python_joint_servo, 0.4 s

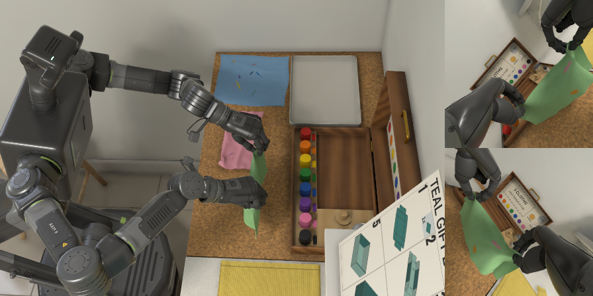R joints 115 52 -100 109 -124 49 -134, 611 -173 180, 34 0 -94, 86 41 31, 0, tips 16 40 122, 24 55 124, 6 55 124, -10 43 56, -22 42 51. L joints 75 14 -49 102 22 -90 37, 609 12 176, 34 1 -94, -90 29 -32, 0, tips 16 -39 123, 23 -54 125, 6 -53 124, -10 -43 56, -22 -42 51. Torso joints 174. Base. Camera 713 -1015 1433, -12 63 -77, 99 10 -8
right.servo_j([2.008, 0.902, -1.739, 1.894, -2.159, 0.857, -2.337])
right.gripper.move(0.000)
right.move_thumb(0.016, 0.040, 0.122)
right.move_index(0.024, 0.055, 0.124)
right.move_middle(0.006, 0.055, 0.124)
right.move_ring(-0.010, 0.043, 0.056)
right.move_little(-0.022, 0.042, 0.051)
left.servo_j([1.305, 0.242, -0.863, 1.784, 0.383, -1.569, 0.654])
left.gripper.move(0.000)
left.move_thumb(0.016, -0.039, 0.123)
left.move_index(0.023, -0.054, 0.125)
left.move_middle(0.006, -0.053, 0.124)
left.move_ring(-0.010, -0.043, 0.056)
left.move_little(-0.022, -0.042, 0.051)
torso.move(0.174)
base.move(0.000, 0.000, 0.000)

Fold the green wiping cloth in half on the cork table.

right.move_thumb(0.016, 0.044, 0.121)
right.move_index(0.023, 0.052, 0.123)
right.move_middle(0.005, 0.052, 0.123)
right.move_ring(-0.011, 0.042, 0.056)
right.move_little(-0.021, 0.041, 0.052)
left.move_thumb(0.016, -0.047, 0.120)
left.move_index(0.022, -0.050, 0.123)
left.move_middle(0.006, -0.049, 0.122)
left.move_ring(-0.010, -0.043, 0.055)
